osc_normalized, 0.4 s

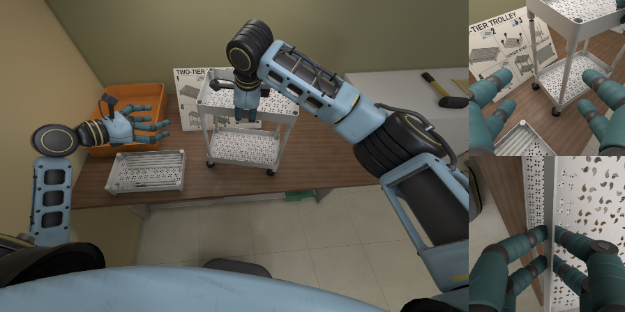R 532 33 364, 25 0 -97, 97 1 25, 0, tips 19 -4 130, 19 8 130, -19 7 130, -19 -5 130. L 468 288 363, 75 -52 -42, -57 -82 0, 70, tips 19 43 131, 19 -43 131, -19 -43 131, -19 43 131. Base. Head 8 56. Camera 123 12 748, 55 8 -83, 14 -99 0

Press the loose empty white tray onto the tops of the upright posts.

[0.000, 0.000, 0.000, 0.000, 0.000, 0.000, 1.00, 0.000, 0.000, 0.000, 0.000, 0.000, 0.000, 0.000, 0.000, 0.000, 0.000, 0.000, 0.000, 0.000, 0.000, 0.000, 0.000, 0.000, 0.000, -0.25, 0.000, 0.000, 0.000, 0.000, 0.000, 0.000, 0.000, 0.000, 0.000, 0.000, 0.000, 0.000, 0.000, 0.000, 0.000, 0.000, 0.000]
